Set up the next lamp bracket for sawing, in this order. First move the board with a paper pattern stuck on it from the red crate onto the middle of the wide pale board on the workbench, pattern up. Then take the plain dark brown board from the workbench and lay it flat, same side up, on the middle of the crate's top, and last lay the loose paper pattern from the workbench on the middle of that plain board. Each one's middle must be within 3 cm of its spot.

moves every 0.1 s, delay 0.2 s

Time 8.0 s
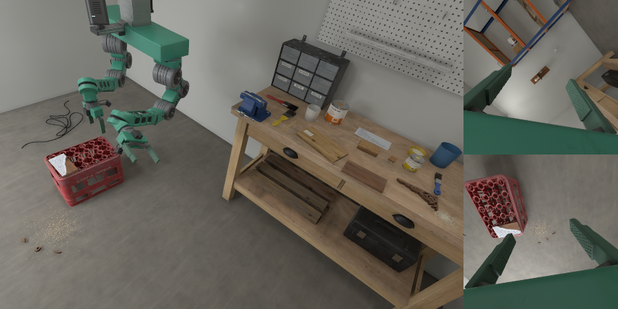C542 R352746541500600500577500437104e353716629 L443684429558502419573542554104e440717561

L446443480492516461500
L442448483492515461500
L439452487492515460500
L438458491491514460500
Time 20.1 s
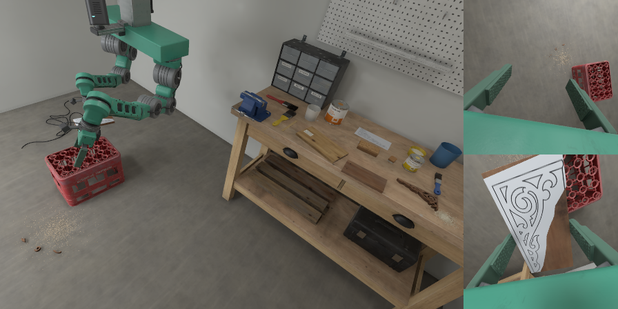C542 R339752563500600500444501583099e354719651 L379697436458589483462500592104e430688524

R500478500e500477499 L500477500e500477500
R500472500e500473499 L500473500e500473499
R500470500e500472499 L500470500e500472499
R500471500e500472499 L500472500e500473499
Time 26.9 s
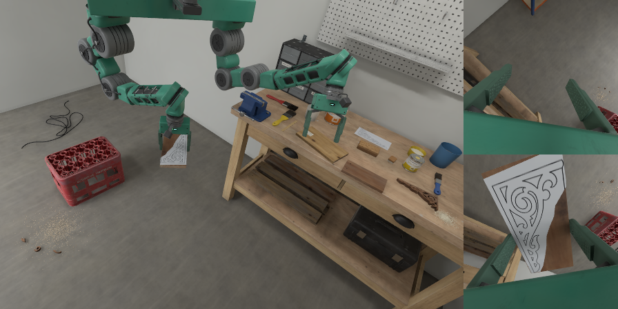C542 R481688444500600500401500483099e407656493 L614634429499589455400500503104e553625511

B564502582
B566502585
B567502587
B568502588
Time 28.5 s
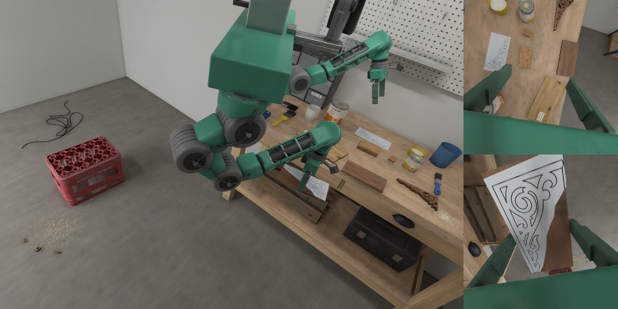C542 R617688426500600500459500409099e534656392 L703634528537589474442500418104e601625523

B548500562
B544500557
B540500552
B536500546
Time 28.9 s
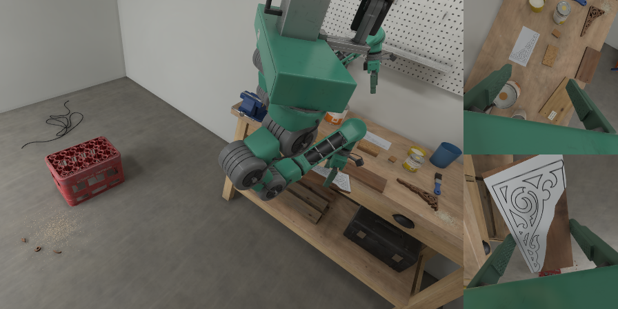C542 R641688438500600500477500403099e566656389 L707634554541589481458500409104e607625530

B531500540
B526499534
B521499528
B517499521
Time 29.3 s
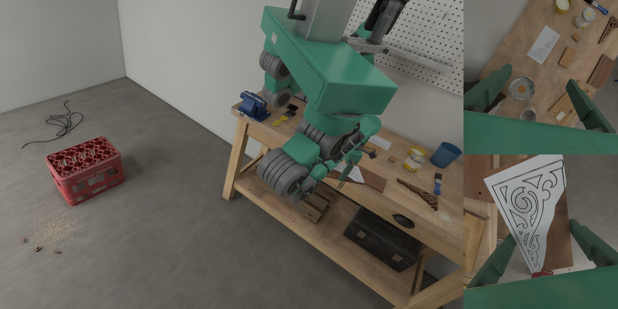C542 R656688448500600500489500401099e587656390 L707633571543589486469500405104e611625536

B512500515
B507500509
hold
hold
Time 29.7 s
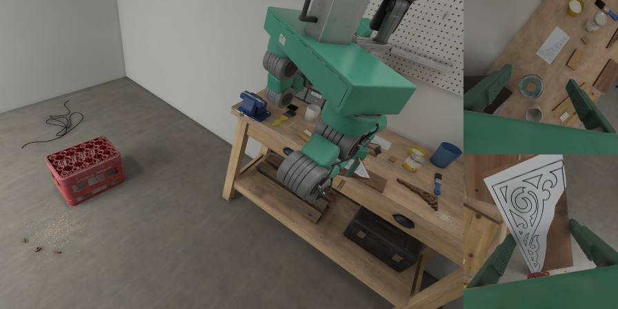C542 R661688453500600500493500400099e596656392 L707633578544589488474500403104e612625538

hold
hold
hold
R500500511500504500500
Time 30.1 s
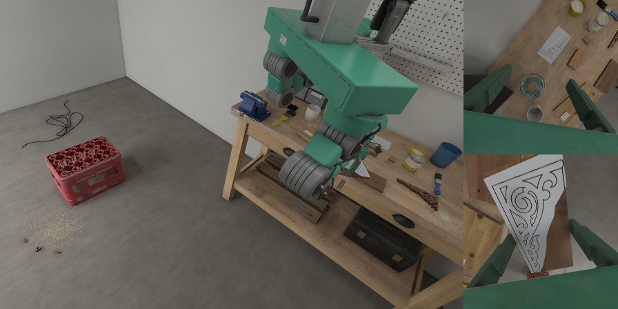C542 R661688453500600500494500400099e596656391 L707634578544589488474500403104e612625538

R500501524500509500500
R500501539500514500500
R500501547500518500500
R499501550500519500500
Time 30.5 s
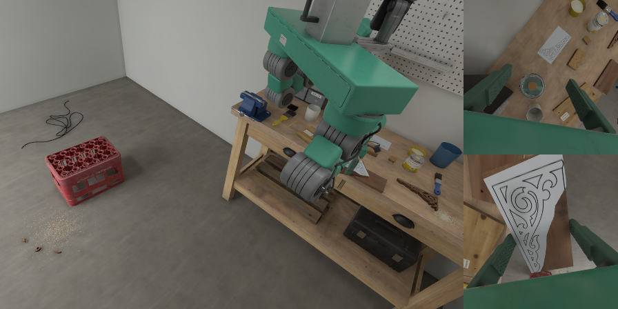C542 R661689459500600500486500401099e600657396 L707634578544589488474500403104e612625538

R499502551501520500500e521501532
R499502551501519500500e519496532
R499502551501519500500e518494532
R500502552501520500500
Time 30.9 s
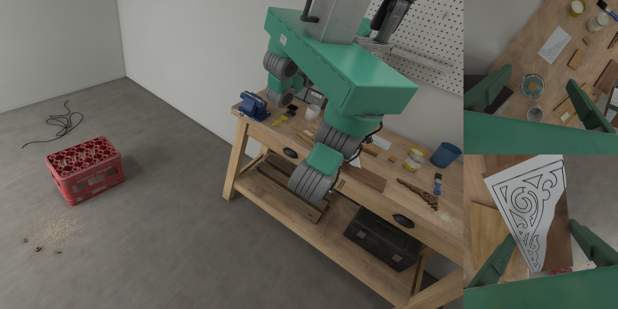C542 R660689478500600500461500408099e608657408 L707634578544589488474500403104e612625538

R500502550501520500500
R500502547500520499500
R499503543500519500500
R499505538501518500500
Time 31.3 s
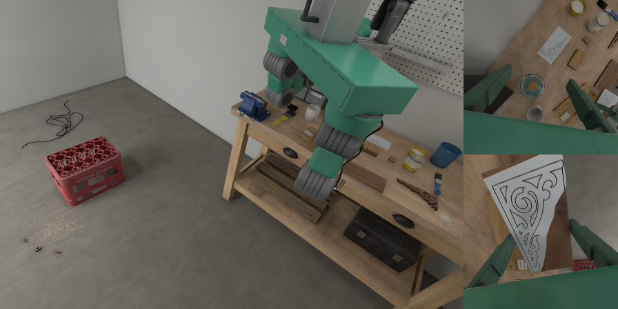C542 R660690498500600500438500422099e615656422 L707634578544589488474500403104e612625538

R500508533501516500500
R500517528501511500500
R500525524
R500528515
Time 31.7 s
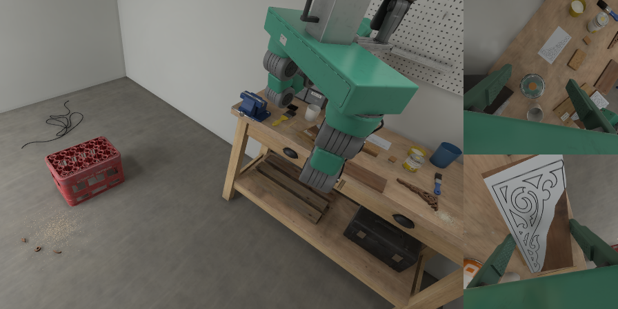C542 R659694514500600500420500439099e618657433 L707634578544589488474500403104e612625538

R500524506500500499510
R501519500
R501514499
R501508500
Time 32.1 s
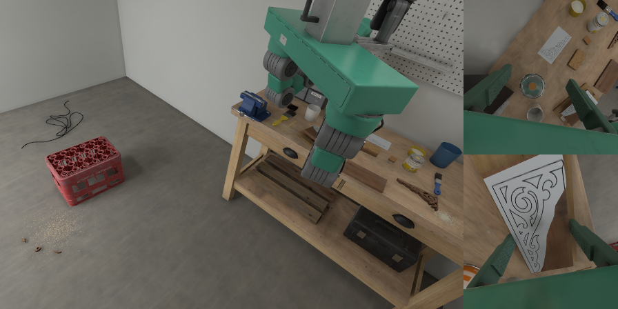C542 R659704517500600500420500440101e618660435 L707634578544589488474500403104e612625538

hold
hold
hold
hold
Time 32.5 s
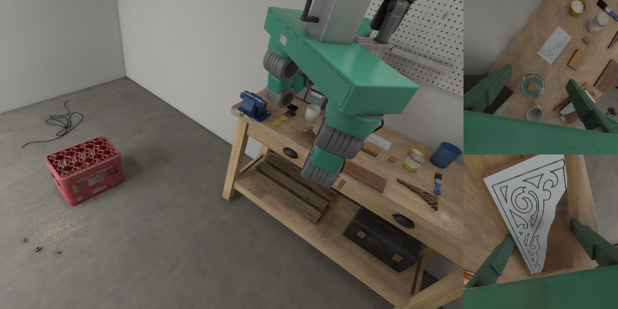C542 R659706517500600500420500440104e618660434 L707634578544589488474500403104e612625538

hold
R500491500
R501480498
R506470493500499500500
R513469484500498501500
R523478471500496501500
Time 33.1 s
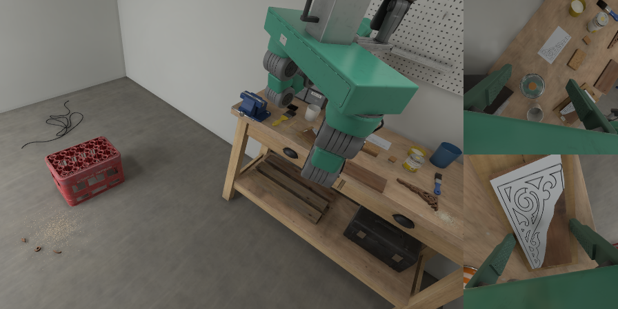C542 R661697516500600500420500440104e619658434 L707634578544589488474500403104e612625538

R531490460500495500500
R535498454500494500500
R536500453500494500500
R537500453499494500500
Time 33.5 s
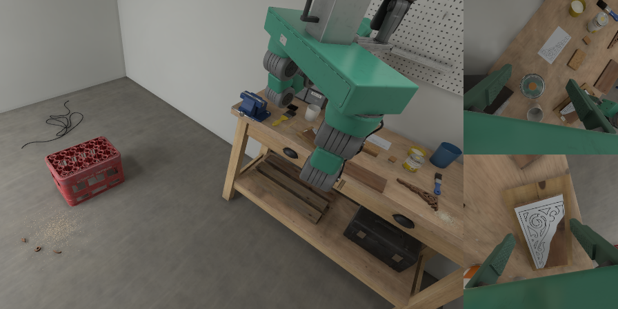C542 R671693503500600501424500435104e621658427 L707634578544589488474500403104e612625538

R537501454499494500500
R537500454499494500500
R537501454500494500500
R536500454500494499500
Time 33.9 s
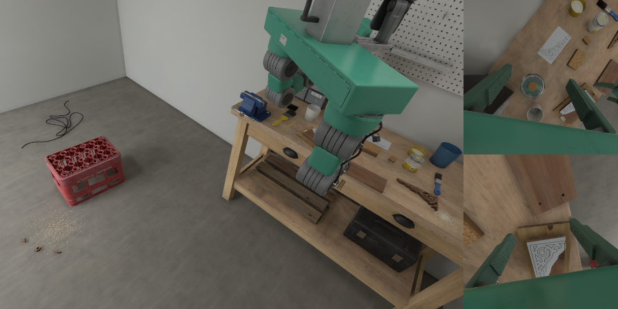C542 R688693483499600500431500428104e623658420 L707634578544589488474500403104e612625538

R536500454500494499500
R536500454499494500500
R535500456499495500500
R529500464499496500500
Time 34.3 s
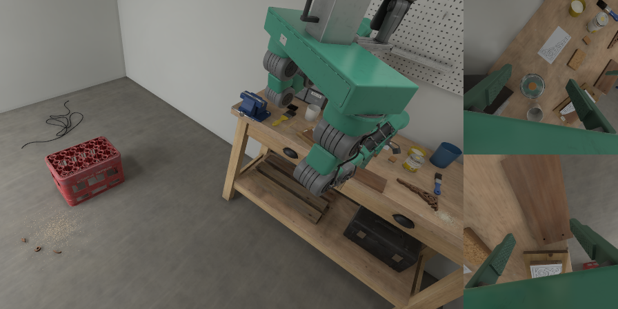C542 R702693465499600500437500423104e626657414 L707634578544589488474500403104e612625538

R521500474500497499500
R511501486
hold
hold
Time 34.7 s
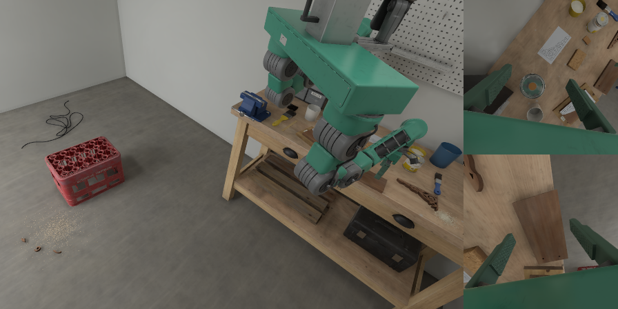C542 R709694456500600500439500420104e630656412 L707634578544589488474500403104e612625538

hold
hold
R491506508500499500500
R481513516
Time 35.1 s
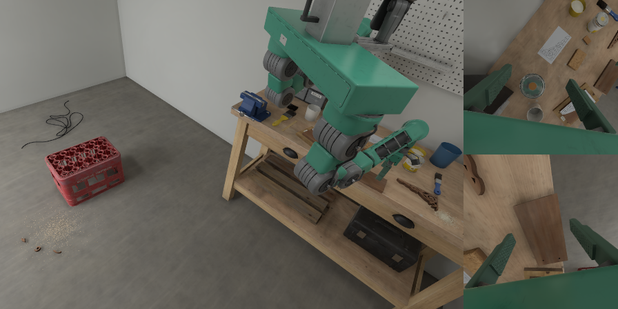C542 R709693456500600500439500420104e630656412 L707634578544589488474500403104e612625538

R474522521e484506500 Le500501500
R476524520500499500500
R484525513
R493523506500500500484
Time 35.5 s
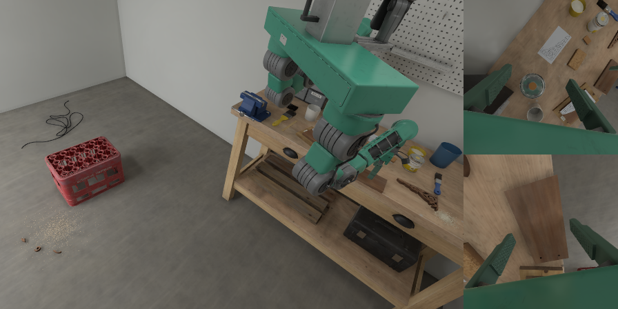C542 R700702463500600500441500419104e624659411 L707633578544589488474500403104e612625538

R499519501
R500516501
R500509500
R500504500
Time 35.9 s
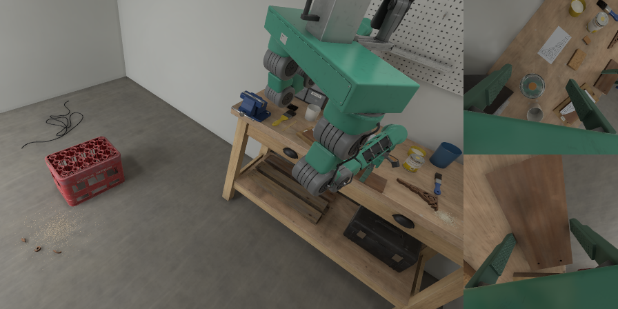C542 R699709464500600500440500420102e623662411 L707634578544589488474500403104e612625538

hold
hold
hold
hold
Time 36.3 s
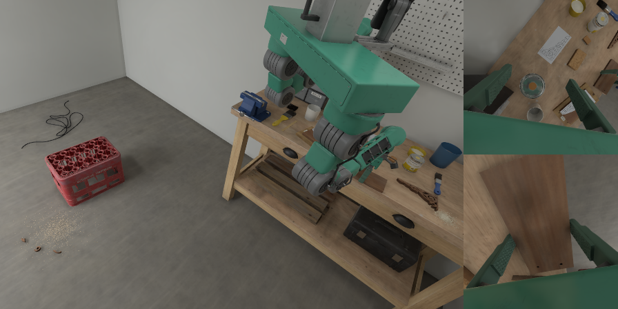C542 R699709464500600500441500420099e623662411 L707634578544589488474500403104e612625538

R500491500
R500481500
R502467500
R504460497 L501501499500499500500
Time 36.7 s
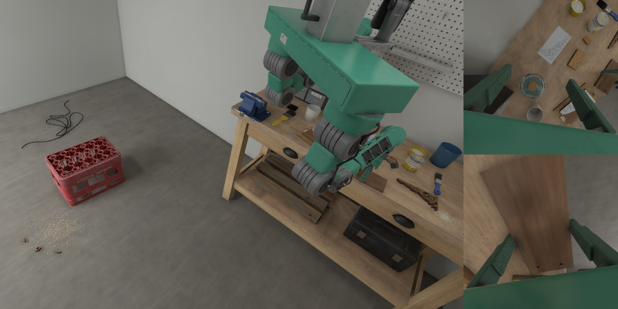C542 R699706464500600500440500420099e623661411 L706634578544589488474500403104e612625538

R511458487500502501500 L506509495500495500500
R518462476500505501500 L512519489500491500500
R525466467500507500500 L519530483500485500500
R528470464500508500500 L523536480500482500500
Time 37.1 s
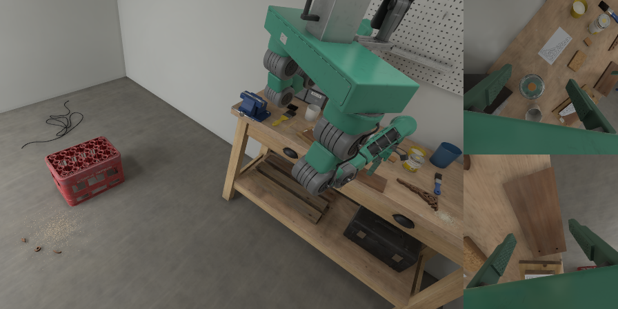C542 R704689458500600500437500422097e626655412 L710638575544589492482500402104e612628536

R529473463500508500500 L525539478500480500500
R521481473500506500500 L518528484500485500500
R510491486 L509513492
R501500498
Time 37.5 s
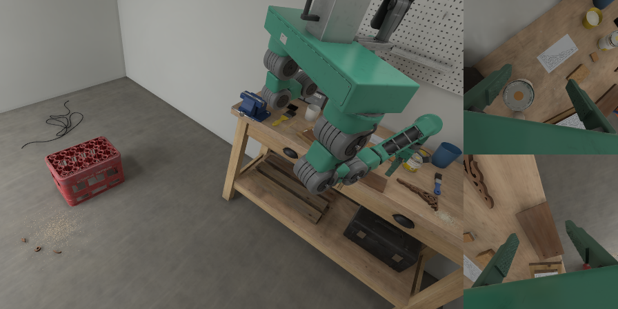C542 R714680446500600501430500428088e632648410 L718651568545589502505500400104e613636530

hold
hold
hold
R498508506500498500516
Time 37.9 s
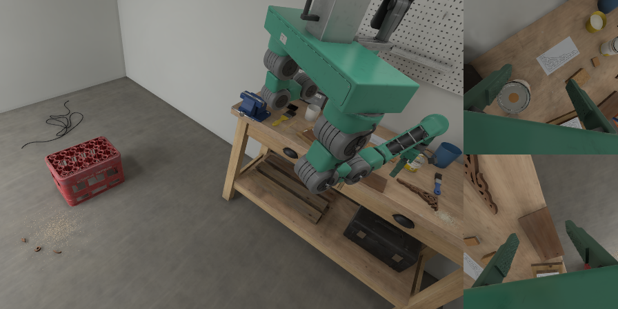C542 R714680446500600501430500428088e633648409 L718651568545589502505500400104e613636530

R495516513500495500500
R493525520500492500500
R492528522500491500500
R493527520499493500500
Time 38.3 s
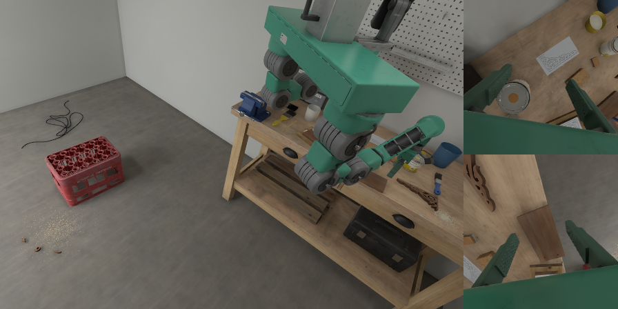C542 R713685450500600500435500424088e632651410 L718651568545589502505500400104e613636530

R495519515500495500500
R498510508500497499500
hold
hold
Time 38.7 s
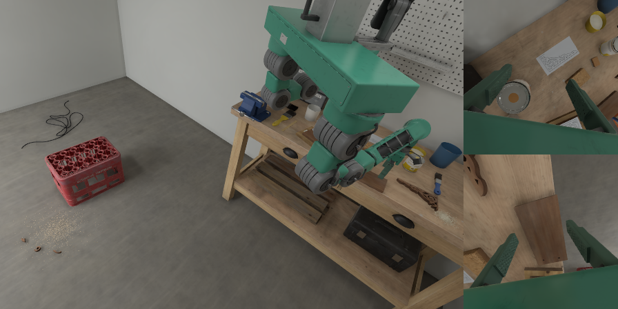C542 R710693456500600500441500419099e631655412 L718651568545589502505500400104e613636530

hold
hold
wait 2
R490506508
R480513515
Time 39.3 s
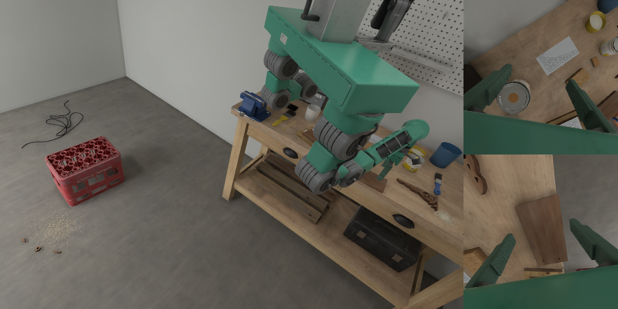C542 R710694456500600500441500419104e630655412 L718651568545589502505500400104e613636530

R473521520
R474524518
R483525512
R493524506500500500484
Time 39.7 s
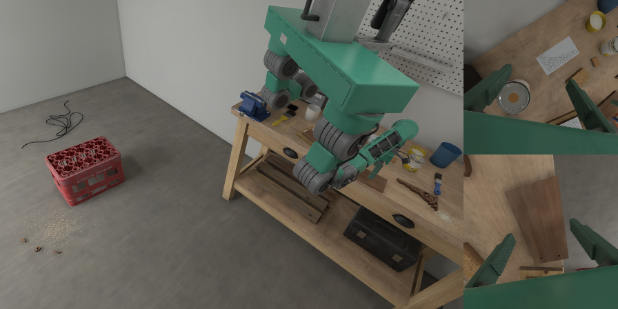C542 R701702463500600500441500419104e625659412 L718651568545589502505500400104e613636530

R499520502
R500515500
R500509500
hold
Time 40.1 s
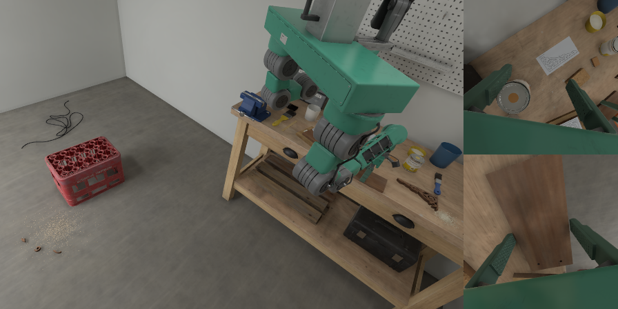C542 R700708464500600500441500419103e623663411 L718651568545589502505500400104e613636530

hold
hold
hold
hold
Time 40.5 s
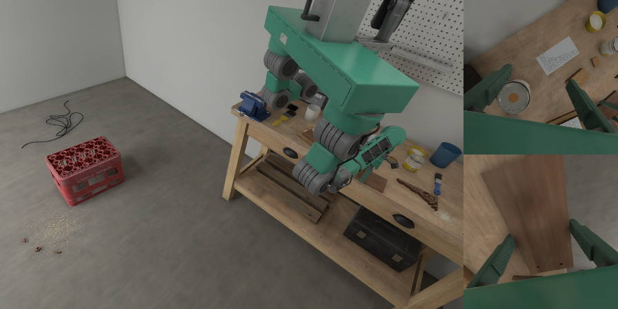C542 R700709464500600500441500419099e623663411 L718651568545589502505500400104e613636530

R500492500
R500482500
R501468499
R503460497 L501501499500499500500
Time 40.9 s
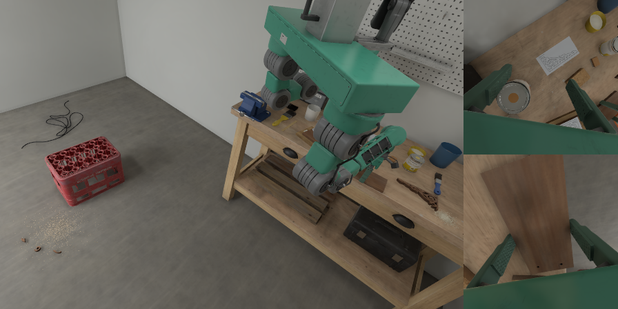C542 R700706464501600500441500419099e623662411 L718651568545589502505500400104e613636530

R511457487500502500500 L506509495500495500500
R518459477500505501500 L511518490500491500500
R525465467500507501500 L518528484500486500500
R528470464500508500500 L521534480500482500500
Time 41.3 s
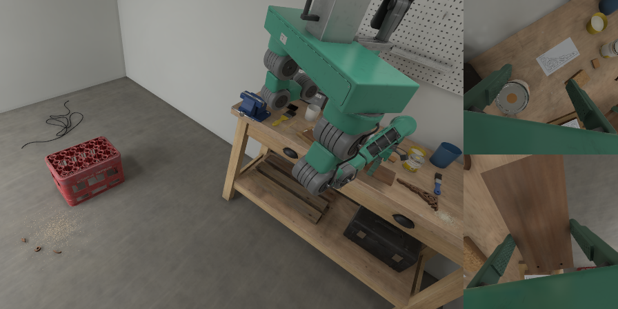C542 R704689458500600500438500422099e626656412 L721655566545589506513500401104e613637528

R530473463500508500500 L523538479500481500500
R529473462500508500500 L523538479501481499500
R530472462500508499500 L523537479501480499500
R530473462499508499500 L523537478500480500500
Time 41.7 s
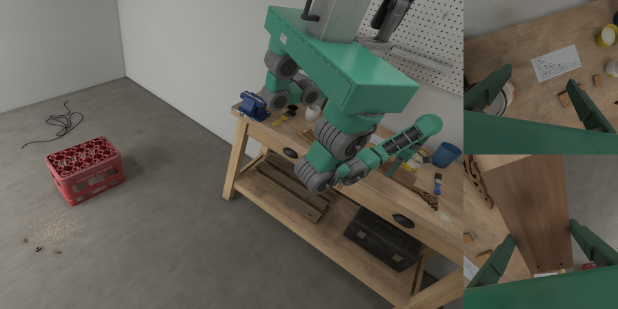C542 R716678443500600500430500429099e633648409 L730670558542589517538500408104e616641523

R529474463499508500500 L523537478500480500500
R528475465500508500500 L523537478500481500500
R522479471500506500500 L522537478500481499500
R516485479500504500500 L520536479500481499500
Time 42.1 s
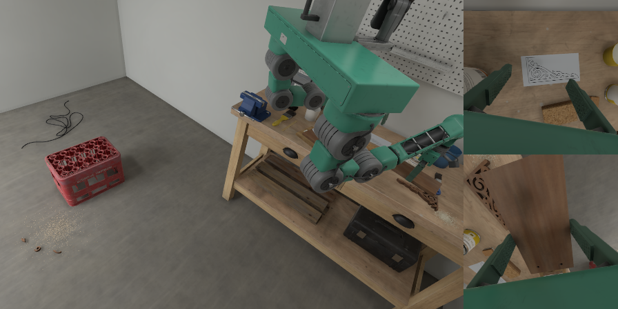C542 R726669431500600500423500436099e641640407 L738683551536589527559500419104e623642518

R508492490500502500500 L517530483501485500500
L513521488500489500500
L507511493500494500500
hold
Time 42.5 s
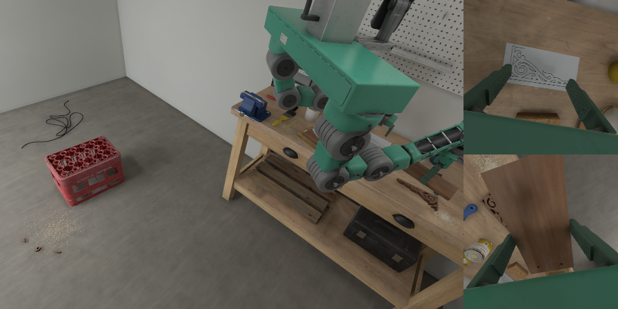C542 R731665425500600500421500439099e645636405 L745695544530589534575500434104e632639514

hold
hold
hold
L504507505
L508515510500499500500
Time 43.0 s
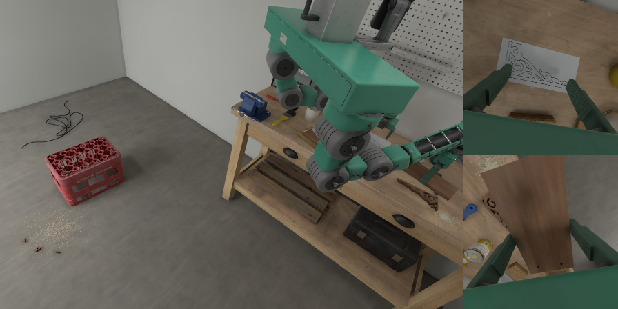C542 R730666425500600500421500439099e645637405 L745696543529589535577500436104e633639514

L510522514
Re495488499 L510522513500499499500e511504505
L506521509e507508504
L503518505500500500460e504506502
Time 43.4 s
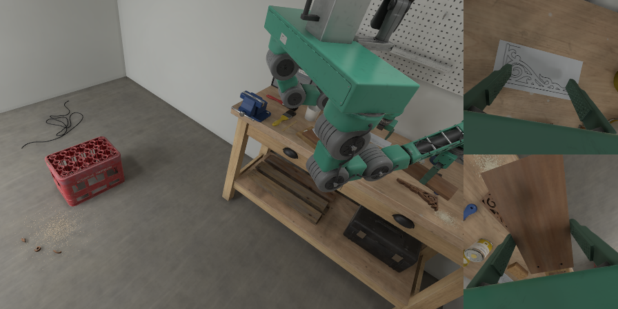C542 R730666425500600500421500439099e644635405 L748702547528589535577500436104e637638516

L502513502500500500460e503503501
L501509501500500500460
L501506500
hold
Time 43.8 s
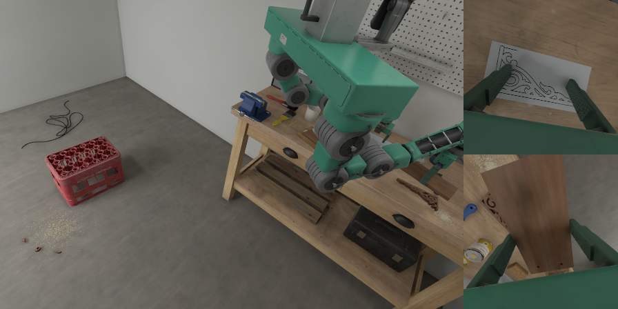C542 R730666425500600500421500439099e644634405 L750709549529589535577500437104e638640517

L499506500
L499507500
L499507501500500500490
L499507500500500500490
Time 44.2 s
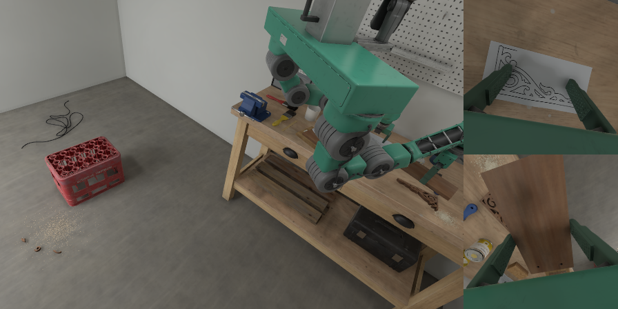C542 R730666425500600500421500439099e644634405 L750709549529589535577500437096e638640517

L499507500500500500490
L499508500499500501490
L499508500499500501490
L498508500499500501490
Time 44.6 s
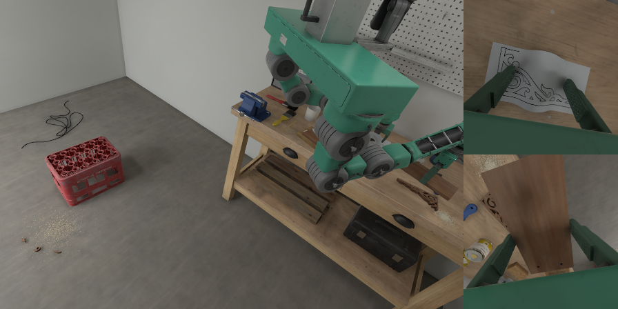C542 R730666425500600500421500439099e644634405 L751709549529589536577500437089e639639517

L497506499500500500490
L497506499500500500490
L498505499500500500490
L499504499499500501490
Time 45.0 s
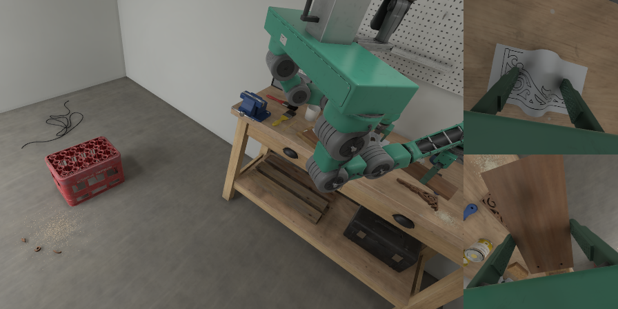C542 R731666425500600500421500439099e644634405 L750710550529589536577500437070e639640517

L499504499
hold
L499503499500500500500
hold
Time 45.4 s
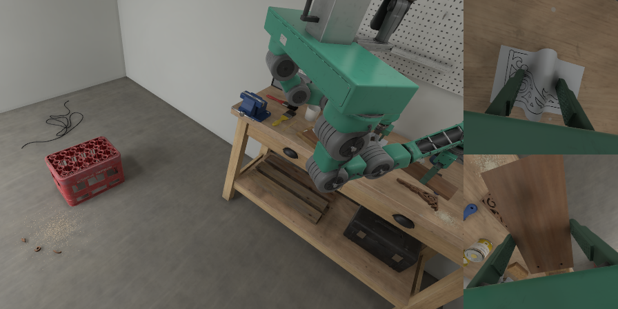C542 R730666425500600500421500439099e644634405 L750710550529589535577500437058e639639517

hold
L499501500500500500490
L499499500500500500490
L499497500500500500490
L500495500
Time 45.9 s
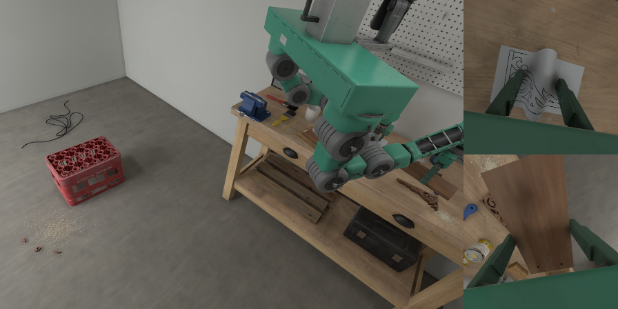C542 R730666425500600500421500439099e644634405 L750710550529589535577500437059e639640517

L500493500500500500490
L501493500500500500490
L501494500500500500490
L501494501500500500490
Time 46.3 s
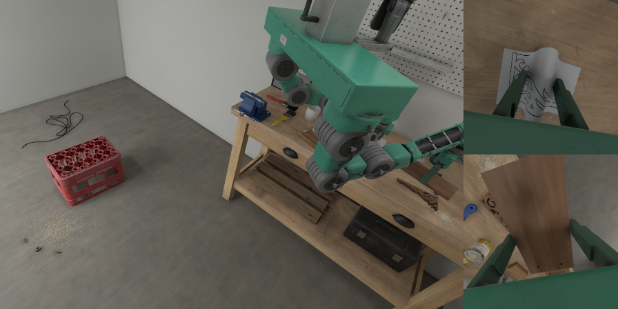C542 R730666425500600500421500439099e644634405 L750708550529589535577500437049e639639517

L501493501500500500490
L500489500500500500490
L499480498500500500492
L497469496500500500490
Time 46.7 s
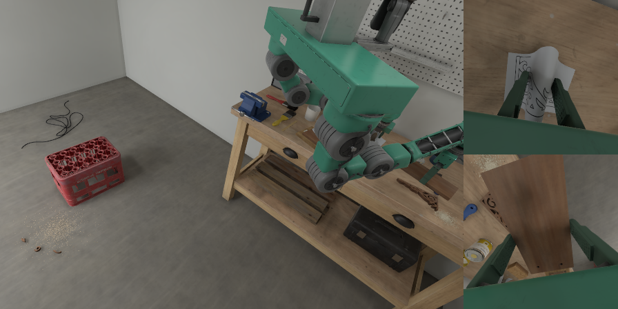C542 R730666425500600500421500439099e644634405 L750706550529589535577500437039e639639517

L493458491500500500490
L487453484
L478457474500500501490
L470468465500500501505
